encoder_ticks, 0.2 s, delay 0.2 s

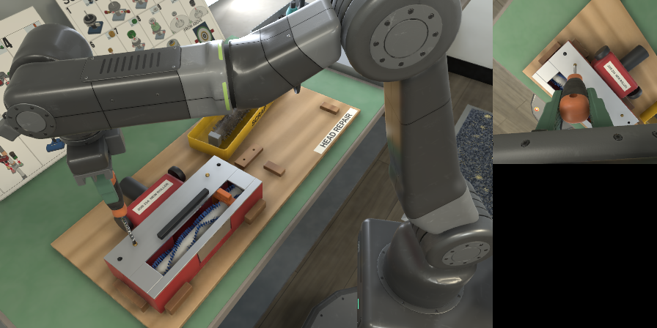R joints -15 33 60 0 86 169, 610 84 1116, 0 0 -100, 45 -89 0, 31. Torso joints 444. Base. Camera 306 434 1600, 15 -66 -74, -98 -19 -3
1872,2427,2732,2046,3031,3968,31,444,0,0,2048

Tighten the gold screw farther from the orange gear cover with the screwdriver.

1872,2426,2729,2046,3035,3941,22,444,0,0,2048
